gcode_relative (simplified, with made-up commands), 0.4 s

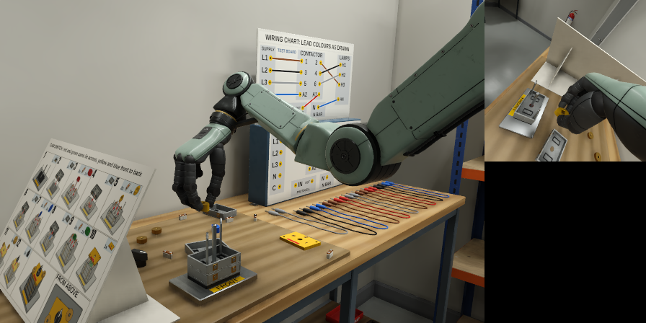R 618 281 160, -7 -1 -100, -25 97 0, 12, tips 20 41 148, 30 73 150, 8 72 150, -13 51 67. Base. Camera -154 519 399, 90 -38 -19, -39 -92 2

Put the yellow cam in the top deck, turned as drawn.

G91 G1 X0.0 Y0.0 Z0.0 A0.0 B0.0 C0.0 S0.0
M100 (thumb) -1.0 -0.2 0.3
M100 (base) -66.5 0.0 0.0
